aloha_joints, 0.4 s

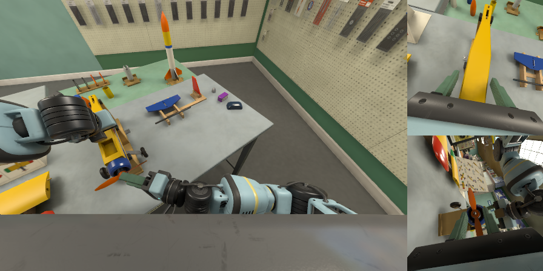R joints 62 12 -85 113 -20 -21 147, 313 217 135, 25 97 1, 0 -1 100, 34. L joints 104 65 -85 132 -133 98 100, 474 347 162, 49 36 -79, 59 -81 0, 71. Torso joints 424. Base. Head 0 53. Camera 179 0 524, 60 0 -80, 0 -100 0
[1.822, 1.142, -1.476, 2.306, -2.319, 1.704, 1.743, 0.65, 1.083, 0.207, -1.490, 1.974, -0.352, -0.364, 2.569, 0.31, 0.424, 0.000, 0.000, 0.000, 0.001, 0.924]

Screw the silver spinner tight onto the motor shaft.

[1.929, 1.127, -1.376, 2.249, -2.086, 1.775, 1.661, 0.39, 1.179, 0.390, -1.508, 2.139, -0.381, -0.351, 2.537, 0.31, 0.424, 0.000, 0.000, 0.000, 0.001, 0.924]
